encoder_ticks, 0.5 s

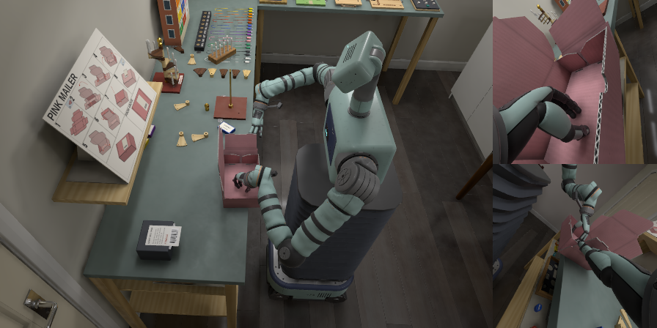R joints -1 62 -12 121 109 -64 -31, 335 -245 900, 7 18 -98, 34 92 20, 24, tips 47 87 62, 22 120 83, 4 128 87. L joints 35 32 -54 118 50 -86 58, 379 22 865, 0 0 -100, -75 66 0, 24, tips 13 -21 105, 18 -57 105, 3 -58 105. Torso joints 294. Base. Camera 367 849 2042, 0 -63 -78, -100 -3 2
2042,2751,1917,3429,3283,1319,1700,24,47,87,62,22,120,83,4,128,87,2447,2412,1431,3392,2617,1073,2704,24,13,-21,105,18,-57,105,3,-58,105,294,0,0,2048

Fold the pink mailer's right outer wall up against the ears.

2348,2747,1723,3438,3287,1175,1904,25,47,88,62,22,121,81,4,129,86,2440,2409,1423,3379,2604,1089,2693,25,13,-21,105,19,-58,106,3,-58,106,293,0,0,2048
